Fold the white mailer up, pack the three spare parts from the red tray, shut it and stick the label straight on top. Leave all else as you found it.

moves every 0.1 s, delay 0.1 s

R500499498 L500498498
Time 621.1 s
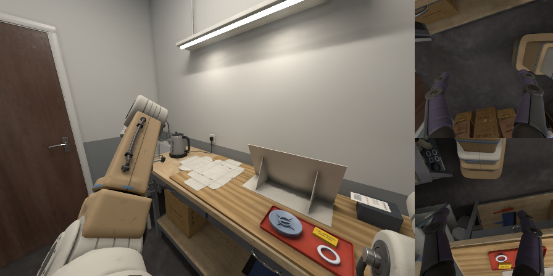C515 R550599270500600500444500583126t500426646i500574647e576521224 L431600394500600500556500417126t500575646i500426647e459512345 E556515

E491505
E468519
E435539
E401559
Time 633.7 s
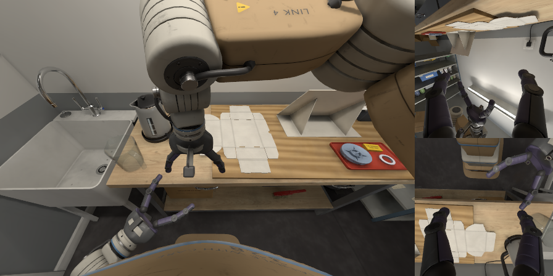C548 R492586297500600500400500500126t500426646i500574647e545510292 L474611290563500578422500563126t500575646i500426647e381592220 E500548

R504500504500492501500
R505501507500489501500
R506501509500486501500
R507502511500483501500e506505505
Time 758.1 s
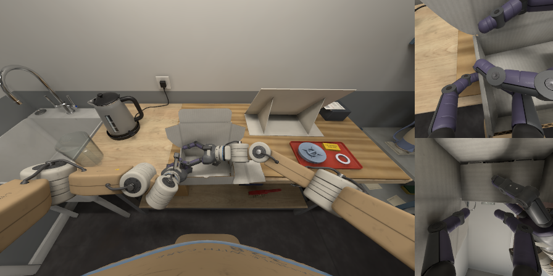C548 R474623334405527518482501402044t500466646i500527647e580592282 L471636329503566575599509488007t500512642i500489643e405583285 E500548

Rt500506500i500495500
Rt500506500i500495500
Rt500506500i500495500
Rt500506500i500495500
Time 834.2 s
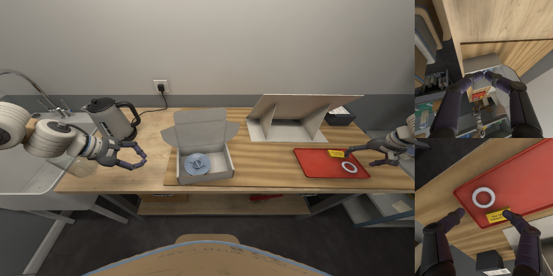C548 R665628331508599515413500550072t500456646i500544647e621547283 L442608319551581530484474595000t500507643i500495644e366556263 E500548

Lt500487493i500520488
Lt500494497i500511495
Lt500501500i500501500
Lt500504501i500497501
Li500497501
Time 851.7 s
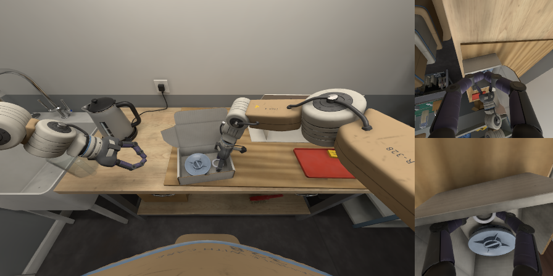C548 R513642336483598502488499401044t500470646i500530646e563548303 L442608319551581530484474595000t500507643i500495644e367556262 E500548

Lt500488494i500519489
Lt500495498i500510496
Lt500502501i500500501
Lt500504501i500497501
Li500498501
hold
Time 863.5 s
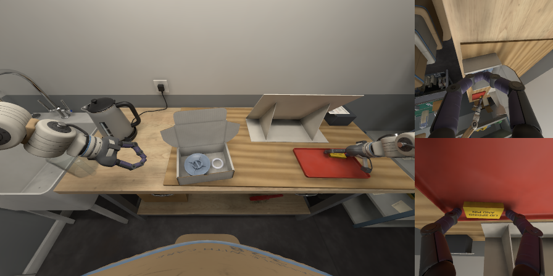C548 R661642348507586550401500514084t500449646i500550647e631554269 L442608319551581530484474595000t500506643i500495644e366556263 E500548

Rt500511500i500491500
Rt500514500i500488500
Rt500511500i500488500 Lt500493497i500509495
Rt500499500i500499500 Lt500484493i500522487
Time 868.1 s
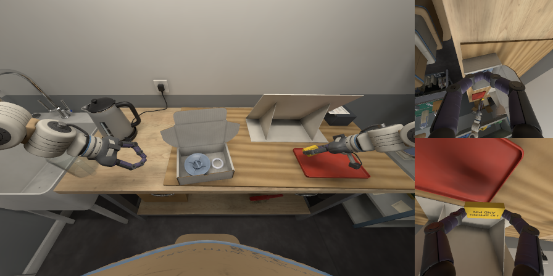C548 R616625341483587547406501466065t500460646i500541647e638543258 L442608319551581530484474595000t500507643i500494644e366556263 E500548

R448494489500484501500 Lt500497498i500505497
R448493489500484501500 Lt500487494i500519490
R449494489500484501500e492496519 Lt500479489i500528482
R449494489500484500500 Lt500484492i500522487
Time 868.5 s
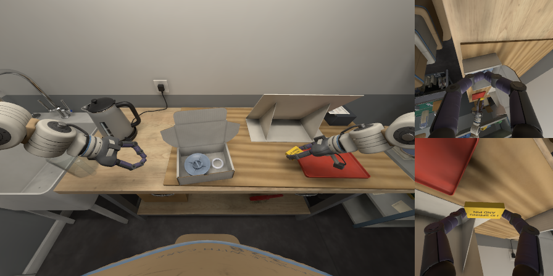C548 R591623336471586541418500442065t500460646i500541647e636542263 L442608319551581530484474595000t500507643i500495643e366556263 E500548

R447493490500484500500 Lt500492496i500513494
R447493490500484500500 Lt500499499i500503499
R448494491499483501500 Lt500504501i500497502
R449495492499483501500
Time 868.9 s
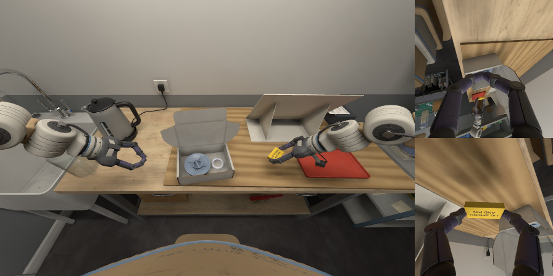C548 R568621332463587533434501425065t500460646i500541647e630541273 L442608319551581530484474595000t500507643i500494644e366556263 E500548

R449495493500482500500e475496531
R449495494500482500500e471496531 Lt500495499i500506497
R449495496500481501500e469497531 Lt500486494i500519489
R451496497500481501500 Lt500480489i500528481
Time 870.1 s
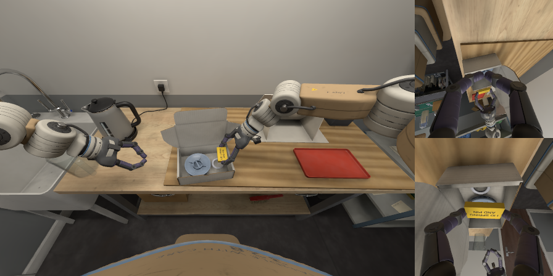C548 R515620335450586495510499400065t500460646i500541647e587539302 L442608319551581530484474595000t500509644i500492645e367556262 E500548

R498499501 Lt500480489i500528481
Lt500485492i500522486
Lt500492496i500513493
R501498499500500501500 Lt500499500i500503499
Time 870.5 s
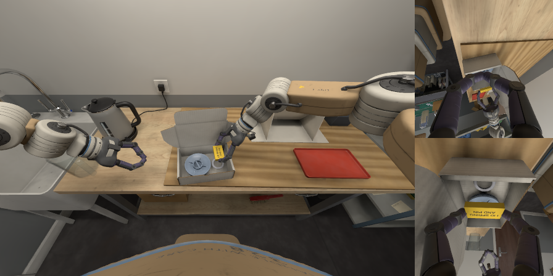C548 R513620336450587493513500401065t500460646i500541647e585539302 L442608319551581530484474595000t500505642i500495644e367556262 E500548

Lt500504501i500497502
hold
Li500498501
Lt500494498i500508496
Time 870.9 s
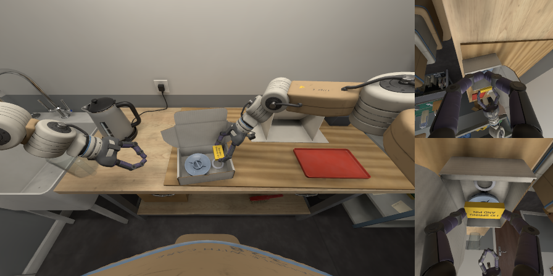C548 R513620336450586493513500401065t500460646i500541647e586539302 L442608319551581530484474595000t500509644i500492645e367556262 E500548

Lt500485493i500521488
Lt500480489i500528481
Lt500486492i500521487
Lt500493497i500512494
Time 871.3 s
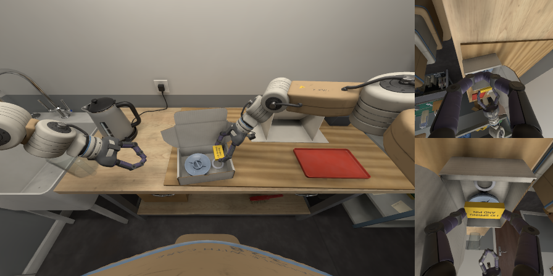C548 R513620336450586493513500401065t500460646i500541647e586539302 L442608319551581530484474595000t500506643i500495644e367556262 E500548

Lt500500499i500503499
Lt500504501i500497501
Li500497501
hold
Lt500494498i500509496
Lt500484493i500522488
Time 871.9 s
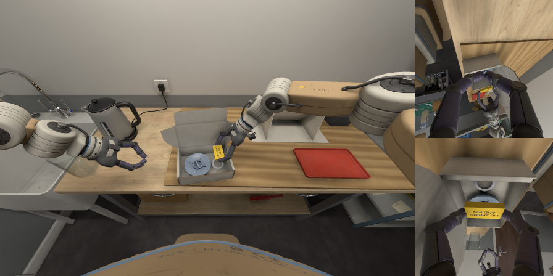C548 R513620336450586493513500401065t500460646i500541647e586539302 L442608319551581530484474595000t500509643i500492645e367556262 E500548

Lt500480489i500528482
Lt500486493i500520488
Lt500494497i500511495
Lt500501500i500502500
Lt500504501i500497502
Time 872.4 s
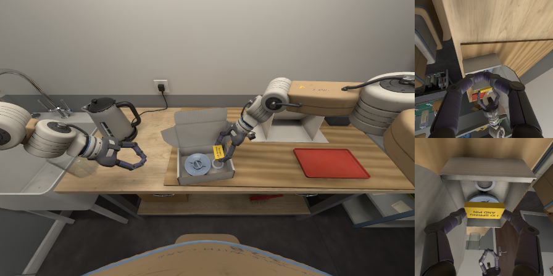C548 R513620336450586493513500401065t500460646i500541647e586539302 L442608319551581530484474595000t500506643i500495644e367556262 E500548

Li500497501
Lt500501500i500499500
Lt500490496i500514493
R502500499 Lt500481490i500526484
R502511498
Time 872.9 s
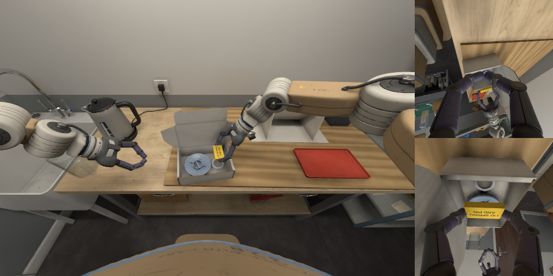C548 R513620336450586493513500401065t500460646i500541647e586539302 L442608319551581530484474595000t500507643i500495644e367556262 E500548

R503523498 Lt500490495i500515492
R503527498501500499500 Lt500497499i500505498
R502525499 Lt500503501i500497501
R501524498 Lt500503501i500497501
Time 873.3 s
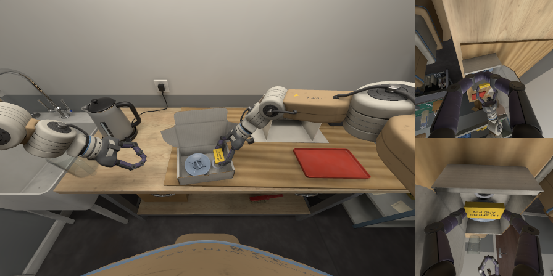C548 R514628336450586493513500401065t500460646i500541647e585544302 L442608319551581530484474595000t500506643i500495644e367556262 E500548

R501522498
R501517498 Lt500493497i500510495
R501511498 Lt500484492i500523487
R501504499 Lt500480489i500527482
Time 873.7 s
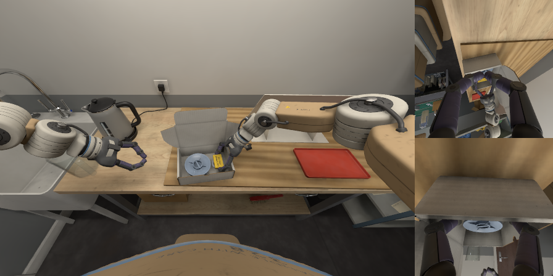C548 R514638336451587494514500401065t500460646i500541647e582551302 L442608319551581530484474595000t500507643i500495644e367556262 E500548

Lt500487493i500519489
R501499499 Lt500494497i500510495
Lt500501500i500501500
Lt500504501i500497502
hold
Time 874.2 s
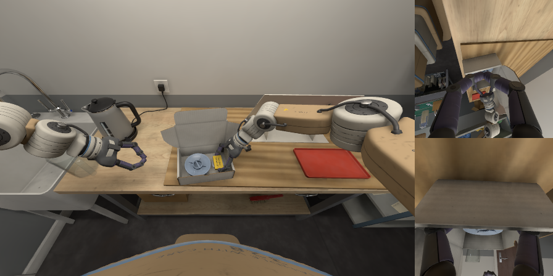C548 R514639336451587494513501401065t500460646i500541647e582551302 L442608319551581530484474595000t500507643i500494644e367556262 E500548

hold
Lt500492496i500511494
Lt500482492i500524486
Lt500481490i500526483
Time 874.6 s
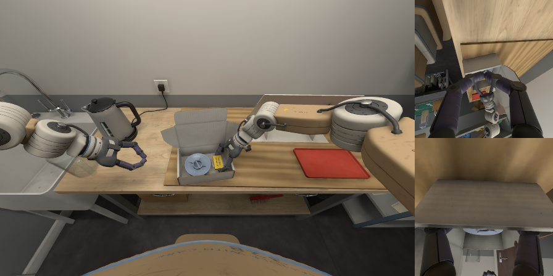C548 R514639336451587494513501401065t500460646i500541647e582551302 L442608319551581530484474595000t500506642i500495644e367556262 E500548

Lt500489495i500517491
Lt500496498i500508496
Lt500503501i500498501
Lt500504501i500497501
hold
Lt500496498i500507497
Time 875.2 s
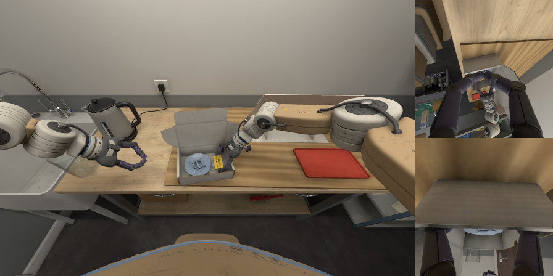C548 R514639336451587494513501401065t500460646i500541647e582551302 L442608319551581530484474595000t500509644i500492645e367556262 E500548

Lt500486493i500520489
Lt500480489i500527482
Lt500488493i500518489
Lt500495498i500509496
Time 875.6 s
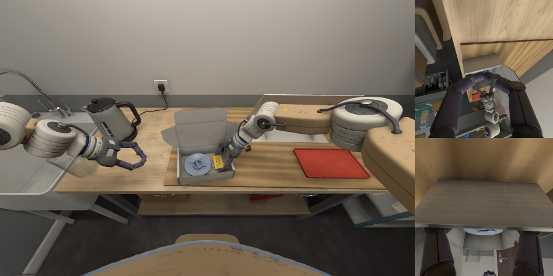C548 R514639336451587494513501401065t500460646i500541647e582551302 L442608319551581530484474595000t500506642i500495643e367556262 E500548

Lt500502501i500499501
Lt500504501i500496502
hold
Lt500498499i500503498
Lt500488494i500517490
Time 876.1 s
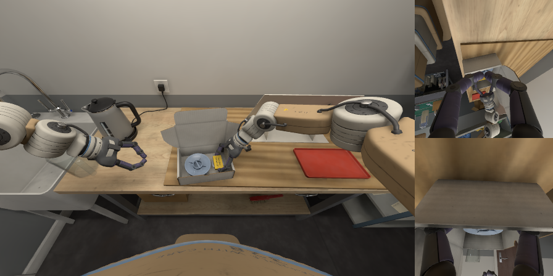C548 R514639336451587494513501401065t500460646i500541647e582551302 L442608319551581530484474595001t500510643i500492645e367556262 E500548

Lt500480489i500528482
Lt500484492i500523486
Lt500491496i500514493
Lt500498499i500505498
Lt500504501i500496502
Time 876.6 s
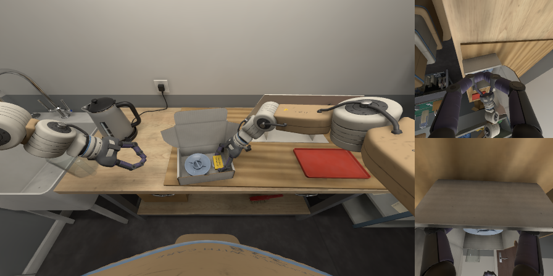C548 R514639336451587494513501401065t500460646i500541647e582551302 L442608319551581530484474595000t500506643i500495644e367556262 E500548

Lt500504501
hold
Lt500493498i500510496
Lt500483492i500523487
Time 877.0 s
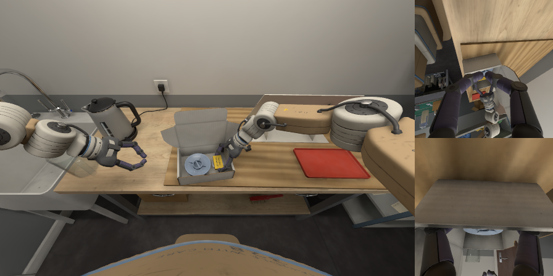C548 R514639336451587494513501401065t500460646i500541647e582551302 L442608319551581530484474595000t500508643i500493644e367556262 E500548

Lt500480489i500527482
Lt500487493i500519488
Lt500495497i500510495
Lt500501500i500500501
Lt500504502i500497502
Lt500503501i500497501
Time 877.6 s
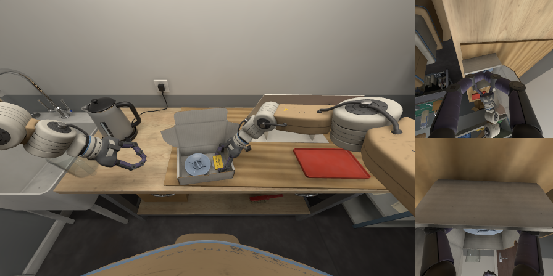C548 R514639336451587494513501401065t500460646i500541647e582551302 L442608319551581530484474595000t500507643i500494644e367556262 E500548

Lt500499500i500502499
Lt500488494i500516491
Lt500480489i500527482
Lt500483491i500524485
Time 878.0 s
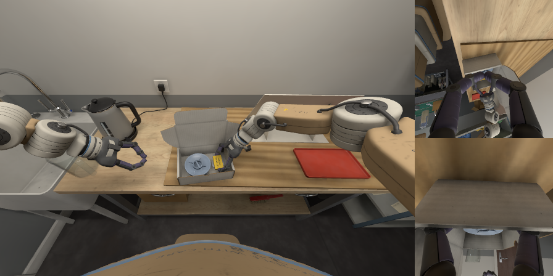C548 R514639336451587494513501401065t500460646i500541647e582551302 L442608319551581530484474595000t500506643i500495644e367556262 E500548

Lt500491495i500514492
Lt500498499i500505498
Lt500504501i500496502
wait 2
Lt500493497i500510495
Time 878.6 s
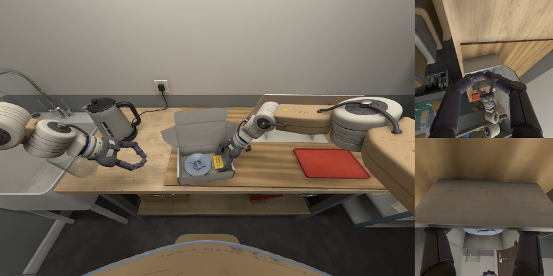C548 R514639336451587494513501401065t500460646i500541647e582551302 L442608319551581530484474595000t500509643i500493645e367556262 E500548

Lt500484492i500523487
Lt500480489i500527482
Lt500487494i500519489
Lt500494497i500510495
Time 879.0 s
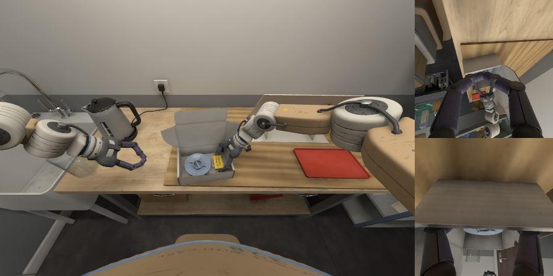C548 R514639336451587494513501401065t500460646i500541647e582551302 L442608319551581530484474595000t500506643i500495644e367556262 E500548

Lt500501500i500501500
Lt500504501i500497502
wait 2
Lt500491496i500512493
Lt500482492i500525485
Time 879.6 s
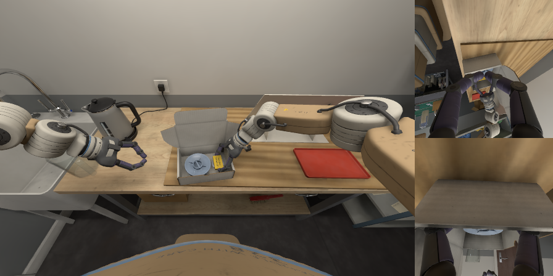C548 R514639336451587494513501401065t500460646i500541647e582551302 L442608319551581530484474595000t500509643i500493645e367556262 E500548

Lt500481490i500526483
Lt500489495i500517491
Lt500497499i500508497
Lt500503501i500498501
Lt500504501i500497501
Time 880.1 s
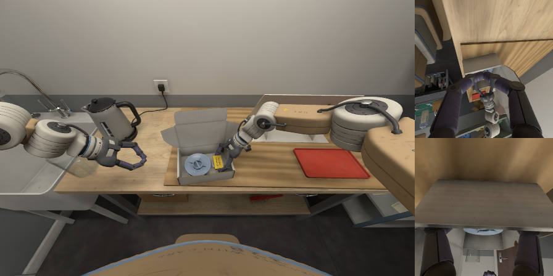C548 R514639336451587494513501401065t500460646i500541647e582551302 L442608319551581530484474595000t500506643i500494644e367556262 E500548

Rt500505500i500492499 L501498499501501500500i500497501
Rt500502500i500497500 L503496501503505501500t500507502i500492502
Rt500499500i500501500 L505494504504510503500t500518502i500481502
Rt500497500i500503500 L506493506505512504500t500525502i500475502
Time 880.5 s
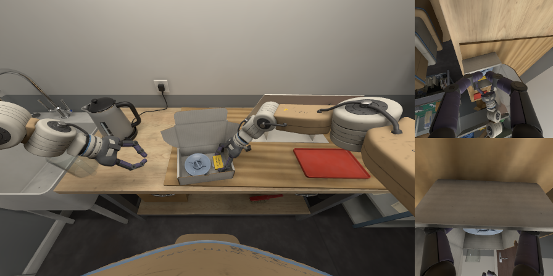C548 R514639336451587494513501401067t500459646i500542647e582551302 L443607320551581529492471595015t500517645i500485647e368556264 E500548

R502496499t500495500i500505500 L506493506506513503500i500480500
R501482498t500493500i500506500 L505493505506513503500
R501466498t500495500i500504500 L505493505506512503500t500502500
R501455498e507472501 L505493505506512503500i500499500
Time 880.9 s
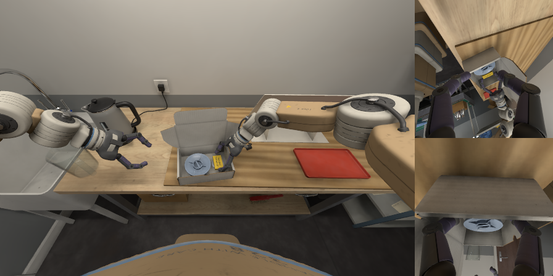C548 R514632336451587494513501401079t500452646i500547647e584547302 L445605323553581526511463592053t500535646i500466647e370555268 E500548

R501453497500498501500e506468500 L506493505506513503500
R502468493503492501500e504477498 L506493505506512504500
R502486489507487500500 L505493505506512504500e506494511
R503493489508484500500 L506493506506512503500t500499500i500501500e505491510
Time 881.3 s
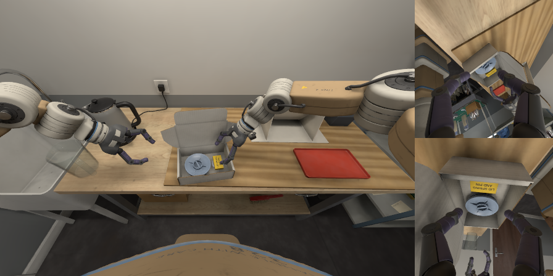C548 R514619333451587494523506403080t500451646i500548647e587537302 L447603325553581523530456585052t500535646i500466647e372554272 E500548

R503492491509483501500t500501500 L506492506506512503500
R504490493509483501500 L506493505506512503500
R505488496509483501500 L505493505506513503500e507492511
R506487499509484501500 L505493505506513503500e506489510
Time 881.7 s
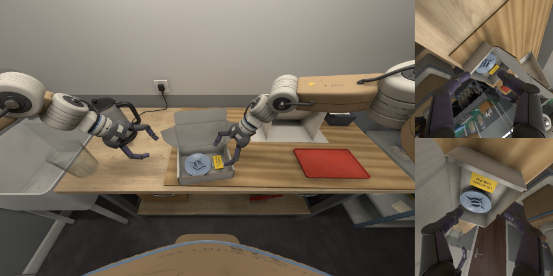C548 R515615331452587493546519413079t500452646i500548647e589532301 L449600328554582520547451573051t500534646i500466647e374550276 E500548

R506485500509484501500 L506493505506513504500e508490511
R507484502509484501500 L506493505506512504500e508490510
R507483504509483500500 L506492505506512503500e507488508
R507482506509483500500 L505492506506512503500
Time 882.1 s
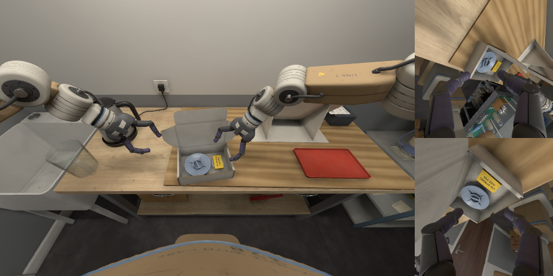C548 R517610332452587493563529428079t500452646i500548647e590528300 L450598331554583518560448560051t500534646i500466647e376547279 E500548

R507480508509484501500 L505493506506512503500
R508481508509484501500 L505493505506512503500e509492510
R508481509509484501500 L506493505506512503500e508486510
R508480510509483500500 L506493505507513503500
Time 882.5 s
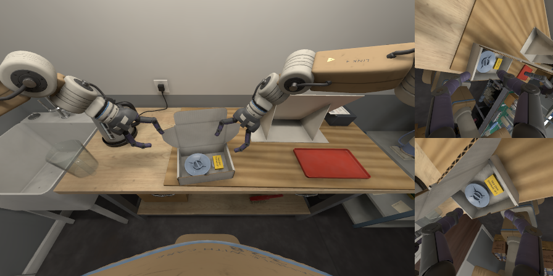C548 R520602336453588494578538450079t500452646i500548647e590521298 L452596333553583515572446544051t500534646i500466647e379543282 E500548

R508480511509483500500 L505493505507513504500
R508482511509484501500 L505493504506512504500
R508482512509484501500 L505493505506512503500
R508483512509484501500 L506493505506512503500
